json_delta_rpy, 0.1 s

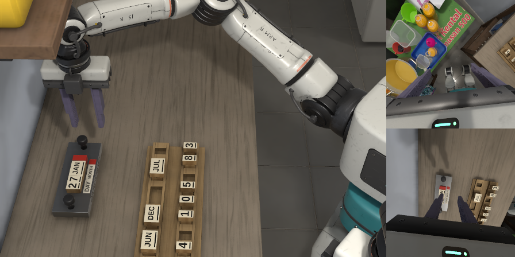R 380 -623 170, 0 0 -100, -64 76 0, 46. L 437 60 288, 0 0 -100, 0 -100 0, 128. Base. Camera 825 111 1072, -48 -46 -75, -67 74 -2

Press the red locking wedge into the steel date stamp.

{"done": true}
